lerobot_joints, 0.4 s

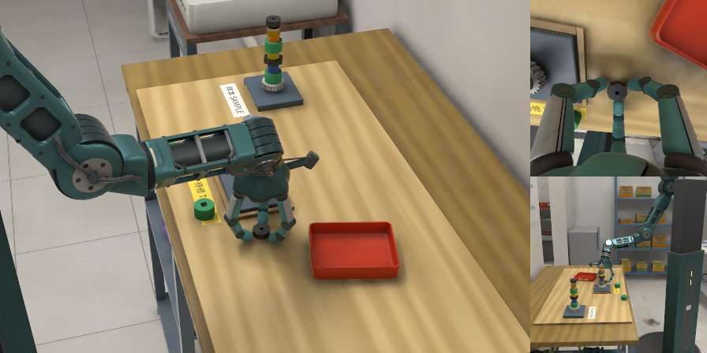R joints -70 21 62 37 -64 112, 180 441 29, 0 0 -100, 60 -80 0, 35, tips 0 -28 152, 22 12 152, -21 12 151. Torso joints 817. Base. Camera 878 -333 962, -52 59 -62, 75 67 0
{"j1.pos": -69.6, "j2.pos": 20.9, "j3.pos": 62.5, "j4.pos": 36.8, "j5.pos": -64.4, "j6.pos": 112.1, "grip.pos": 24, "thumb_x.pos": 0.0, "thumb_y.pos": -28.3, "thumb_z.pos": 151.8, "index_x.pos": 21.6, "index_y.pos": 12.5, "index_z.pos": 152.2, "middle_x.pos": -21.5, "middle_y.pos": 12.4, "middle_z.pos": 151.2, "t1.pos": 816.6, "forward.pos": 0.0, "left.pos": 0.0, "turn_left.pos": 0.0}

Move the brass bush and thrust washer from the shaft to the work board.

{"j1.pos": -69.6, "j2.pos": 20.1, "j3.pos": 67.3, "j4.pos": 35.8, "j5.pos": -67.7, "j6.pos": 114.8, "grip.pos": 27, "thumb_x.pos": 0.0, "thumb_y.pos": -29.0, "thumb_z.pos": 152.3, "index_x.pos": 24.7, "index_y.pos": 14.1, "index_z.pos": 152.3, "middle_x.pos": -23.9, "middle_y.pos": 14.2, "middle_z.pos": 151.7, "t1.pos": 816.6, "forward.pos": 0.0, "left.pos": 0.0, "turn_left.pos": 0.0}
